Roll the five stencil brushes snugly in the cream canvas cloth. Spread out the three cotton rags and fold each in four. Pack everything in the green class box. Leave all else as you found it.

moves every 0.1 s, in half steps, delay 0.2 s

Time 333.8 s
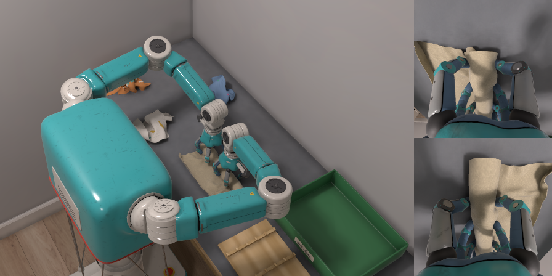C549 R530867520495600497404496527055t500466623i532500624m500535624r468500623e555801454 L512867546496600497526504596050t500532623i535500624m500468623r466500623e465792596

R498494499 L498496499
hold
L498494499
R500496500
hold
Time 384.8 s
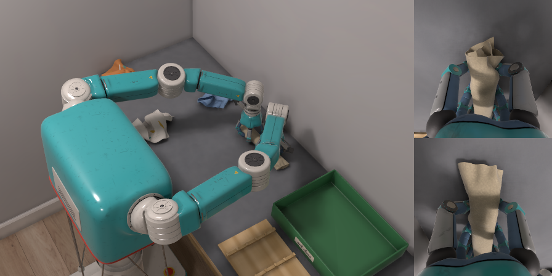C549 R569868545500600500401500516037t500473623i523500623m500524623r473500623e542803479 L549867570500600499516501599034t500527623i522500623m500479622r473500623e477803573

hold
hold
hold
hold
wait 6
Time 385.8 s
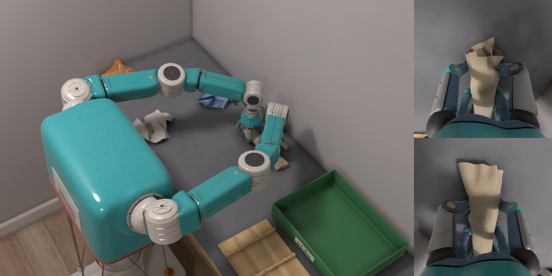C549 R569868545501600500401501516037t500473623i523500623m500524623r473500623e542803479 L549867570500600499516501599034t500527623i522500623m500479622r473500623e477803573

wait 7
Rt500507498i489500496m500488495r512500496 Li489500495m500510496r512500496
Rt500497500i501500500m500500499r501500500 Lt500503501i501500500m500498501r501500500
Rt500480502i522500502m500521502r482500502 Lt500520502i522500502m500477503r481500502
Rt500470501i534500501m500533500r470500501 Lt500531501i535500501m500464501r469500501
R498506499499500502500t500469500i535500499m500535499r468500500 Lt500532499i536500499m500464498r467500499
